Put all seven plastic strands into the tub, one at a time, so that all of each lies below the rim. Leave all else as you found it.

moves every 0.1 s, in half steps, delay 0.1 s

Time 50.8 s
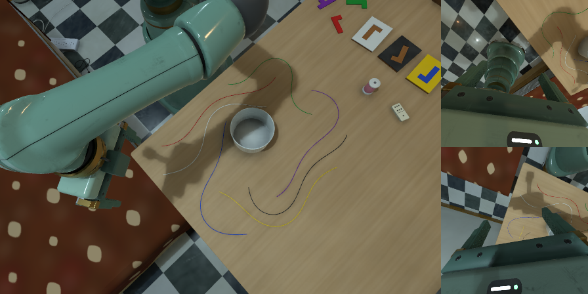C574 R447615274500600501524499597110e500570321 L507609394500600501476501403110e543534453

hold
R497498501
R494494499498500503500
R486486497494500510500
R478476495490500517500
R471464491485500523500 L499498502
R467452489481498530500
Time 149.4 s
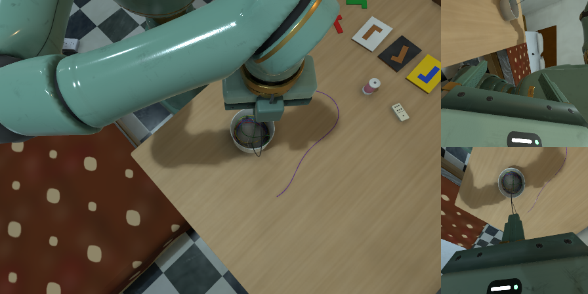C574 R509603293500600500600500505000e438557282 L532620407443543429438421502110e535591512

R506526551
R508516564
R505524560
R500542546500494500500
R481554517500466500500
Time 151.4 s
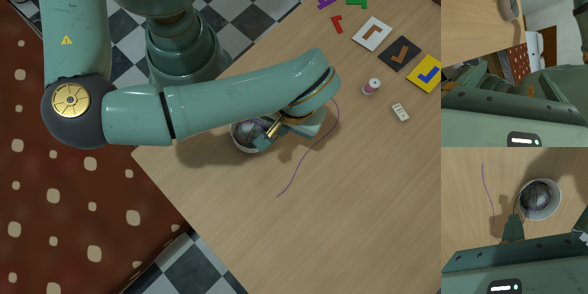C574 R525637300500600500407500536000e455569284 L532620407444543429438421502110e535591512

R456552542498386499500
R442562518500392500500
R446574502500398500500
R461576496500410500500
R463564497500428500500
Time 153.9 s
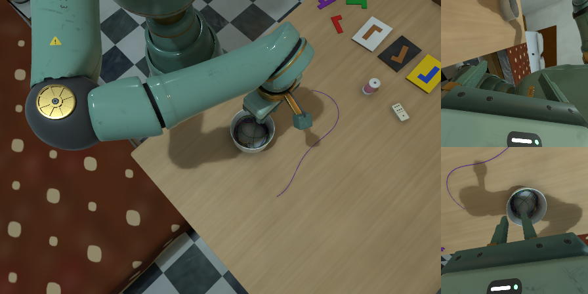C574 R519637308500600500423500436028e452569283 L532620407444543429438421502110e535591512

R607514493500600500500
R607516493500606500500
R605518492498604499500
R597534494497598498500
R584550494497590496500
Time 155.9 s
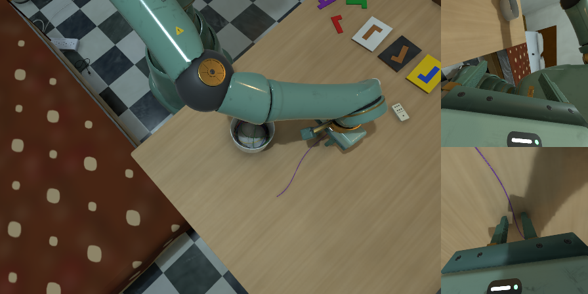C574 R556667303500600500440500580028e488586302 L532620407443543429438421502110e535591512

hold
R498502499500500500472
hold
hold
R501502498
hold
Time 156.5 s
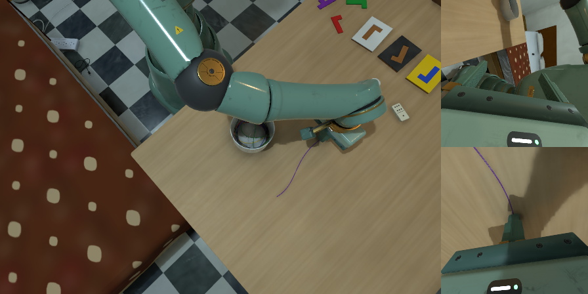C574 R556667303500600500440500580000e488587302 L532620407444543429438421502110e535591512

hold
R500470500
R500436500
R497408501500504500500
R490396501500508500500
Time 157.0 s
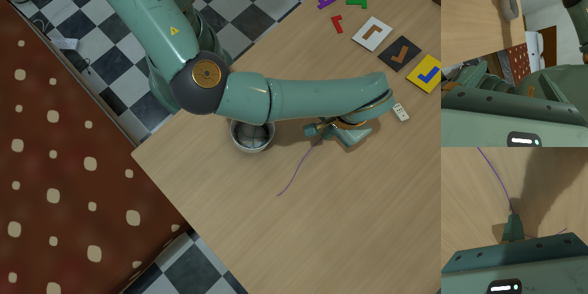C574 R556658303500600500440500580000e487584300 L532620407443543429438421502110e535591512

R477390496500522500500
R460390494502540501500
R436390492502564501500
R417392488502582501500
R402392487502598501500
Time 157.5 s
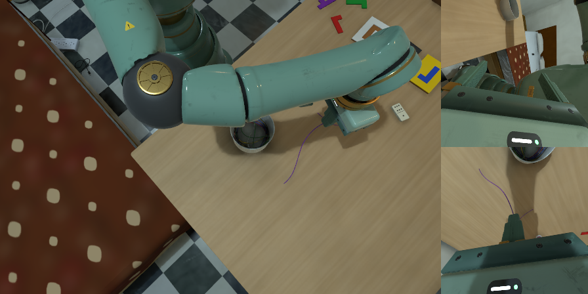C574 R544628301501600499480501598000e472567287 L532620407443543429438421502110e535591512

R393392486503608502500
R398394487503604502500
R407394487503596502500
R425410490503576504500
R446434495503554504500
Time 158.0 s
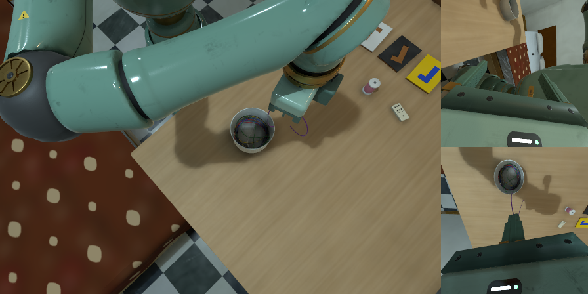C574 R521603297502600499556499583000e452557282 L532620407443543429438421502110e535591512

R468460496503532504500
R483482497501516503500
hold
R497498501
hold
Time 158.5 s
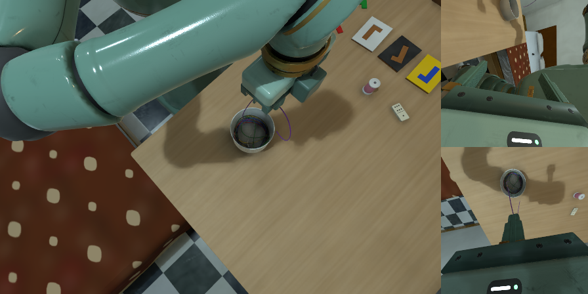C574 R515596296500600500572500569000e446555282 L532620407443543429438421502110e535591512

hold
hold
hold
hold
hold
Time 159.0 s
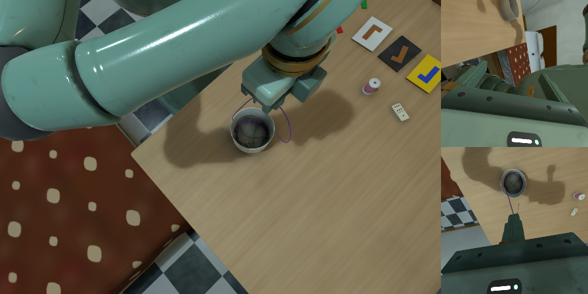C574 R515596297500600500572500569000e446554282 L532620407443543429438421502110e535591512

hold
hold
hold
hold
hold
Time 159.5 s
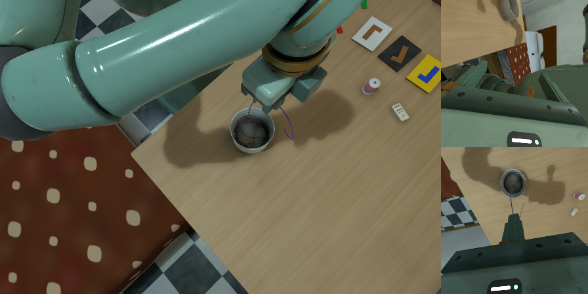C574 R516596297500600500572500569000e446554282 L532620407443543429438421502110e535591512

hold
hold
hold
hold
hold
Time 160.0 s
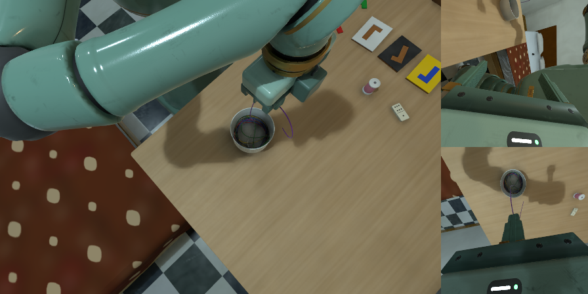C574 R516596297500600500572500569000e446554282 L532620407443543429438421502110e535591512

hold
hold
hold
hold
hold
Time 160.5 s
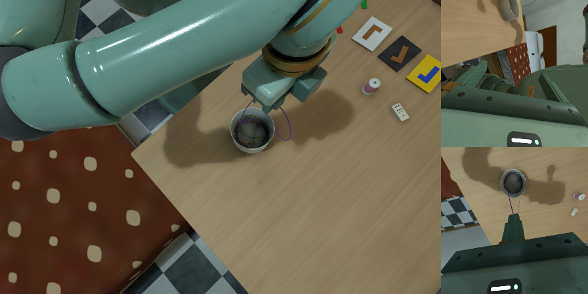C574 R516596297500600500572500569000e446554282 L532620407443543429438421502110e535591512

hold
hold
hold
hold
hold
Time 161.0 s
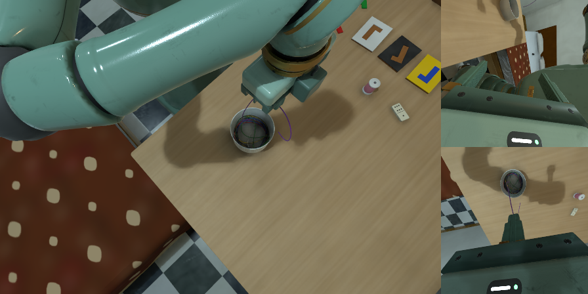C574 R516596297500600500572500569000e446554282 L532620407443543429438421502110e535591512

hold
hold
hold
hold
hold
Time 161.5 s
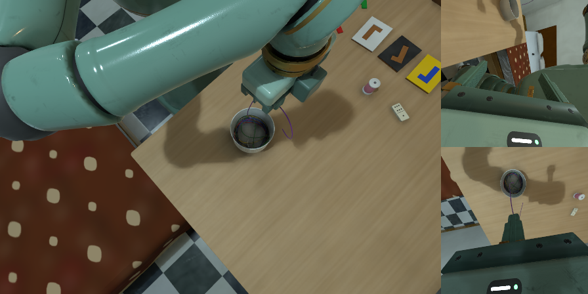C574 R516596297500600500572500569000e446554282 L532620407443543429438421502110e535591512

hold
hold
hold
hold
hold
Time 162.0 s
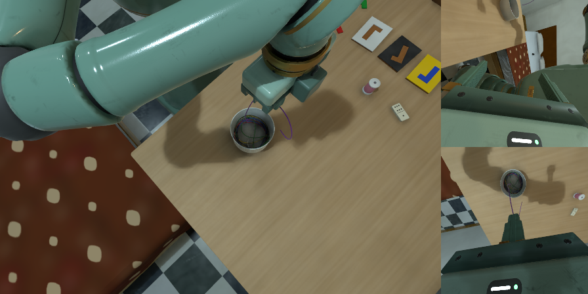C574 R516596297500600500572500569000e446554282 L532620407443543429438421502110e535591512

hold
hold
hold
hold
hold
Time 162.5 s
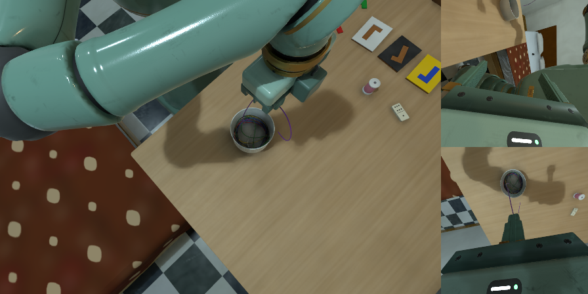C574 R516596297500600500572500569000e446554282 L532620407443543429438421502110e535591512

hold
hold
hold
hold
hold
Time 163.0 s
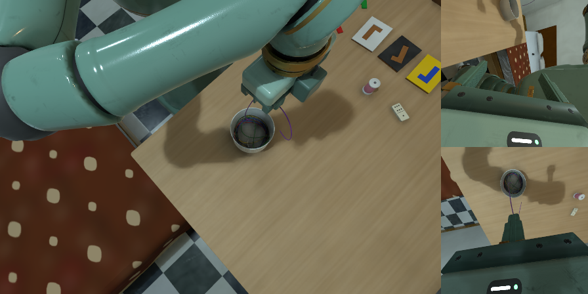C574 R516596297500600500572500569000e446554282 L532620407443543429438421502110e535591512

hold
hold
hold
hold
hold
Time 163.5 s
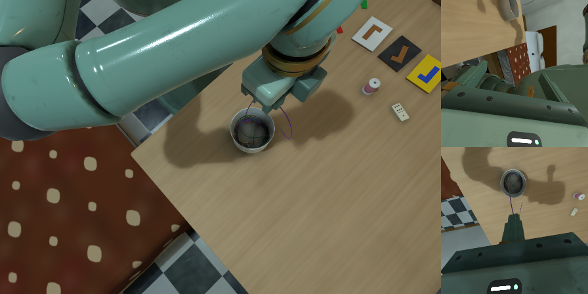C574 R516596297500600500572500569000e446554282 L532620407443543429438421502110e535591512

hold
hold
hold
hold
hold
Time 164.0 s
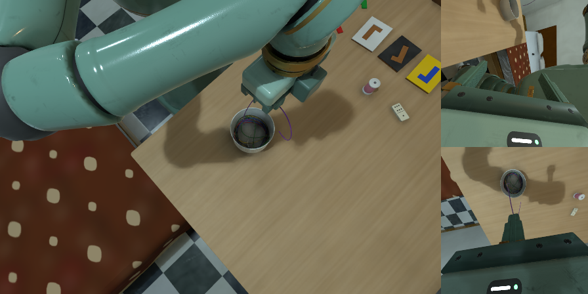C574 R516596297500600500572500569000e446554282 L532620407443543429438421502110e535591512

hold
hold
hold
hold
hold
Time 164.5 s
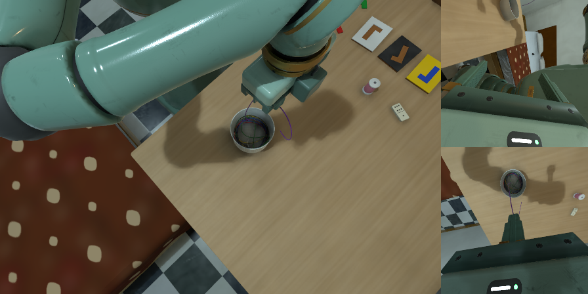C574 R516596297500600500572500569000e446554282 L532620407443543429438421502110e535591512

hold
hold
hold
hold
hold
